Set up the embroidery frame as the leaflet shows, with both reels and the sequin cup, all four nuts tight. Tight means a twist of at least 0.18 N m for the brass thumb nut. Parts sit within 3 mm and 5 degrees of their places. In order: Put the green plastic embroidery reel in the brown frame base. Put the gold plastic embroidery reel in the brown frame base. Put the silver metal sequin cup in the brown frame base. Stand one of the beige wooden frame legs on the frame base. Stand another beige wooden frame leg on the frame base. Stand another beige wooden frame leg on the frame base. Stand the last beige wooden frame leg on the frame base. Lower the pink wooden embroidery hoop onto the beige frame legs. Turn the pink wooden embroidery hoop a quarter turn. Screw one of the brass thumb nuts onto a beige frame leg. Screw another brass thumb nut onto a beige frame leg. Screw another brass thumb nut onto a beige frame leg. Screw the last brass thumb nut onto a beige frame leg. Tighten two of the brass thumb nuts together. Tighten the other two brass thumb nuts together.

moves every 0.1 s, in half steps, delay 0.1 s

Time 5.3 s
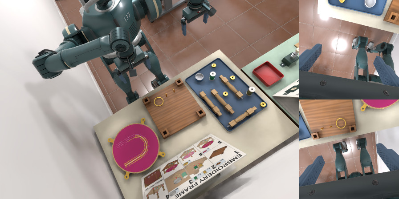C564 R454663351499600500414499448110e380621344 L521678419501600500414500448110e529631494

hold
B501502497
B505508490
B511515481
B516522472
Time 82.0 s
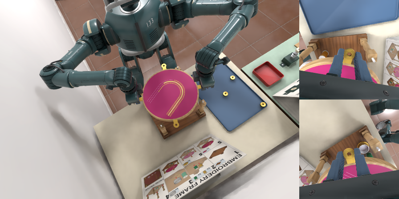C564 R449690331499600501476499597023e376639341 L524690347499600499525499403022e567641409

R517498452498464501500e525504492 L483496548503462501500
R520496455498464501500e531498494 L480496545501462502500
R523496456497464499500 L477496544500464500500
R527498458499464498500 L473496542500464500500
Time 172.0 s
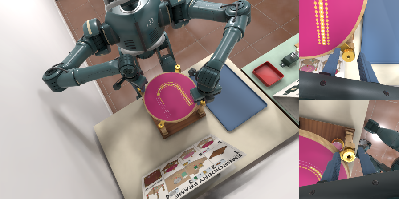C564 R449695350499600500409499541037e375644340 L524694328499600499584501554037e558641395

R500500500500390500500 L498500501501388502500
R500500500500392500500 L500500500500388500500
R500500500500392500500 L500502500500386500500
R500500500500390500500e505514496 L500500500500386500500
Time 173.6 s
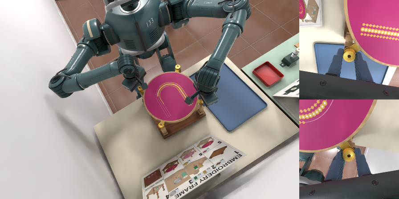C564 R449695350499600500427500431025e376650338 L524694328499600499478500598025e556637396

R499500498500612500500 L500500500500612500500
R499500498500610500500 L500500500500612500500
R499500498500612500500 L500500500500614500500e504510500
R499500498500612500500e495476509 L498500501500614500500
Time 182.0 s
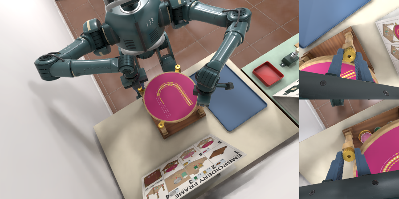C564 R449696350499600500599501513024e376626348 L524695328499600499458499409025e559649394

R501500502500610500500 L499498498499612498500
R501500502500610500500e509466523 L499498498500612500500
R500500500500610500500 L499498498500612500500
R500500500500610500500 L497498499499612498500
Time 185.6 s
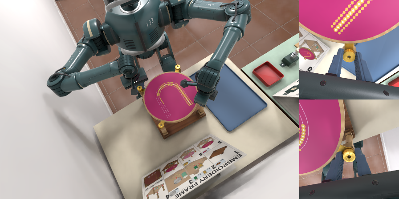C564 R449696350500600500407500463025e375648338 L524695328499600499549501587024e558641395

R500500500500588500504 L500500500500594500500
R500500500500610500500e499478507 L500500500499616498500
R500500500500614500500 L500500500499618498500
R500500500500614500500 L500500500499618498500
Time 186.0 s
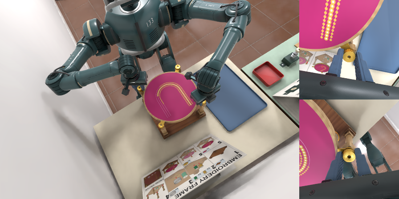C564 R449696350500600500404499526025e375645340 L524695328499600499593501536024e558643395

R500500500500612500500e500474509 L500500500500618500500
R500500500500614500500 L500500500500620500500
R500500500500614500500 L500500500500620500500
R500500500500612500500e501476511 L500500500499620498500e502506499
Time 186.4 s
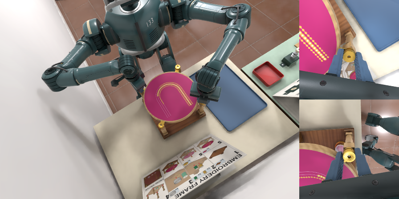C564 R449696350499600500456499590025e375640341 L524695328499600499587501450024e559646394

R500500500500612500500 L499500498499614498500
R500500500500614500500 L500500500499584498500
R500500500500610500500e502474513 L500500500500556500500
R500500500500582500500 L500500500500542500500
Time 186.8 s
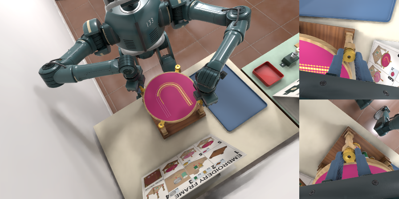C564 R449696350499600501538500592025e375634344 L524695328499600499532500405024e559648394

R500500500500554500500 L500500500500538500500
R500500500500540500500 L499500498500536500500
R500500500500538500500 L499500498500536500500
R500500500500538500500 L500500500497538499500
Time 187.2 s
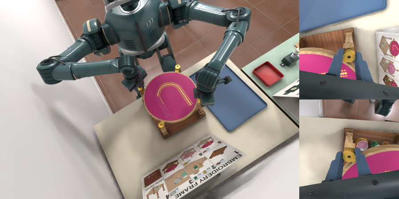C564 R449696350499600501572500569025e375632345 L524695328499600500504500400024e559649393

R500500500500536500500 L500500500497538499500
R500500500500536500500 L500500500500538500500
R500500500500538500500 L500500500500538500500
R500500500500538500500e503484507 L498500501500538500500
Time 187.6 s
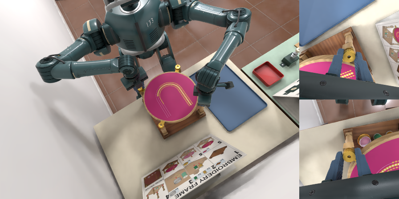C564 R449696350499600500589500546025e375631346 L524695328499600499476499403024e559650393

R500500500500536500500 L498500501500536500500
R500500500500526500500 L500500500500528500500
R500500500500518500500 L500500500500520500500
R500500500500514500500 L500500500500514500500
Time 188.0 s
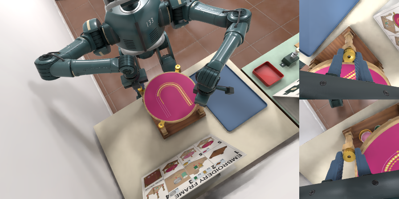C564 R449696350499600500597500524025e375628347 L524695328499600499454499411024e560650393

R500500500500512500500 L500500500500514500500
R500500500500496500500 L500500500500496500500
hold
hold
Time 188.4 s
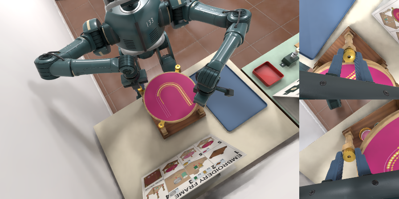C564 R449696350499600500598500522025e375628347 L524695328499600499452499412024e560650393

hold
hold
R500500500500514500500
R500500500500530500500
R500500500500538500500
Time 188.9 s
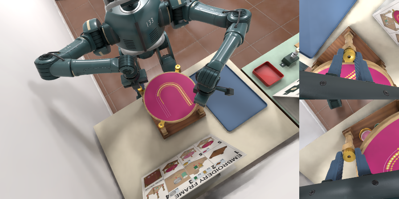C564 R449696350499600500599501515025e375628347 L524695328499600499452499412024e560650393

R500500500500540500500
R500500500500538500500
R500500500500536500500
R500500500500528500500
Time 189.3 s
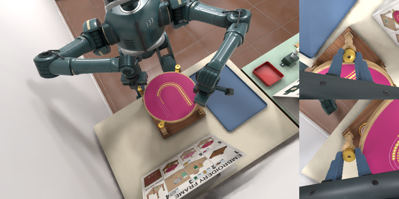C564 R449696350500600500599501487025e376626348 L524695328499600499452499412024e560650393

R500500500500518500500
R500500500500514500500
R500500500500512500500
R500500500500512500500
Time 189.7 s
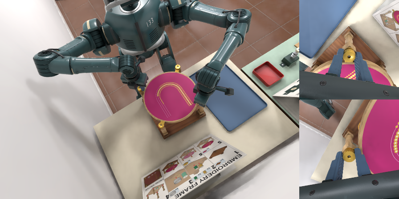C564 R449696350499600500596501473024e376625349 L524695328499600499453499412024e560650393

R500500500500514500500
R500500500500514500504
R500500500500514500500
R500500500500514500500e503490505
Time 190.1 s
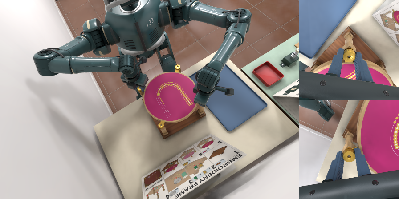C564 R449696350499600500593501464024e376624349 L524695328499600499453499412024e560650393

R500500500500514500500
R500500500500514500500
R500500500500496500500
hold
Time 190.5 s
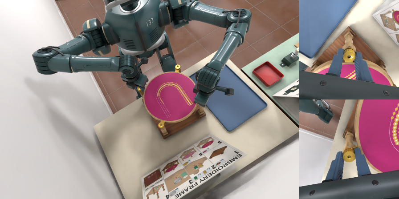C564 R449696350499600500590501456024e376623350 L524695328499600499453499412024e560650393

hold
hold
hold
R500500500500526500500 L500500500500528500500
R500500500500554500500 L500500500500556500500
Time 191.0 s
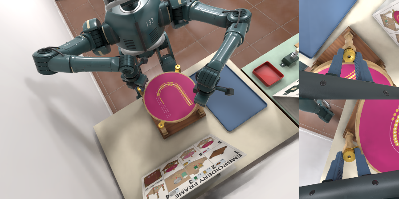C564 R449696350499600500591501458024e376623350 L524695328499600499451499413024e560650393

R500500500500564500500 L500500500500564500500
R500500500500560500500 L500500500500560500500
R500500500500554500500 L500500500499554498500
R500500500500546500504 L500500500499548498504
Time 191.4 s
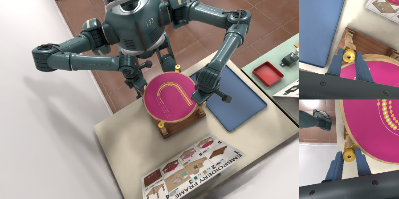C564 R449696350499600500564500423026e377620352 L524695328498600500418498443025e560651393

R500500500500528500500 L498500501500530500500
hold
L500500500
hold
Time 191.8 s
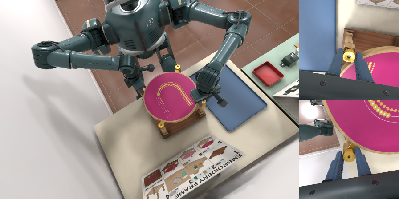C564 R449696350499600500550500413025e378619353 L524695328499600500409499458025e560652393

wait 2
R500500500500516500500 L500500500500514500500
R500500500500532500500 L500500500500530500500
R500500500500538500500 L500500500500538500500
R500500500500536500500 L500500500500538500500
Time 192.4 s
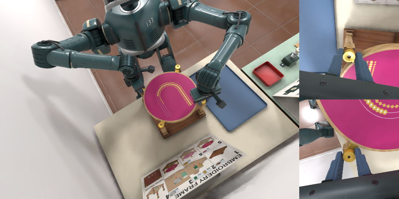C564 R450696350499600500536500407025e378617354 L524695328499600500404499471025e560652393

R500500500500532500504 L500500500500532500504
R501500502500526500500e503486512 L500500500500526500500
R500500500500516500500 L500500500500516500500
hold
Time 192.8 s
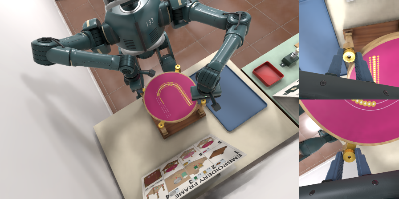C564 R450696350499600500517500401025e379615356 L524695328499600500400499492025e560653393

hold
hold
hold
R498500501500502500512 L500500500500500500512
hold
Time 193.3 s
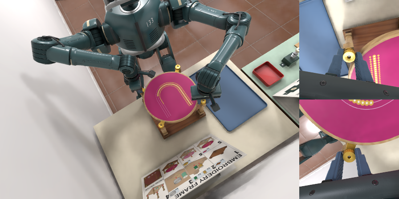C564 R450696350499600500515500401026e379615356 L524695328499600500400499493025e560653393

hold
hold
R502482499 L500484500
R500454500 L500456500
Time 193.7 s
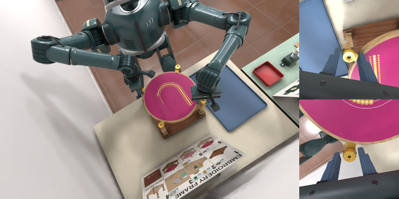C564 R449696350499600500515500401037e379615356 L524695328499600500400499493037e560652393

R491430500 L495430507e490462503
R477418498 L486418518
R458422496500500500523 L474420534501500497523
R435436493 L461434552e497450521
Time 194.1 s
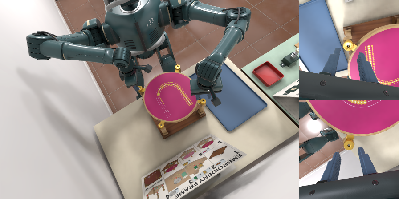C564 R446681350499600500515500401037e371612362 L522680330498600500400498493037e558644394

R423450492 L453450560e499442529
R423458492 L454458562e499448531
R434466492 L461466554e498464523
R448474494 L469474541503500501500e497478512
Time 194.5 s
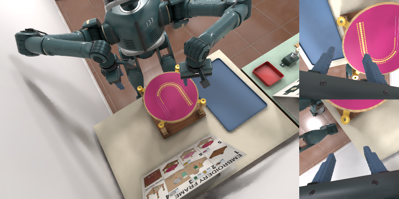C564 R430670348500600500515500401060e356616368 L512668343499600499400499493060e557634400

R465482497501500502500 L480482527
R483492497
R497498499501500502500
R502500499
